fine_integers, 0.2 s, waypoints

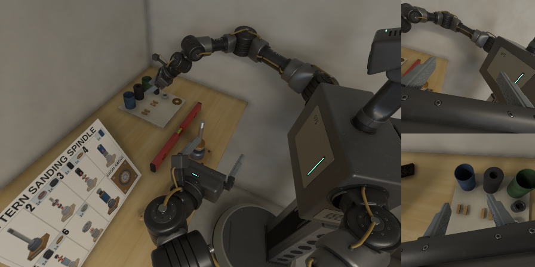R 763 -342 150, 68 5 -74, 8 -100 1, 64. L 431 149 400, -37 -93 -7, -92 35 14, 110. Camera 473 477 829, 1 -66 -75, -98 -15 11
76349,-34182,15000,-29025,-1270,-11344,6419,43126,14921,40023,10565,-13359,7953,11000

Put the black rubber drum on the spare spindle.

81060,-37645,14260,-29357,510,-11792,6119,43141,14970,40012,10549,-13358,7947,11000
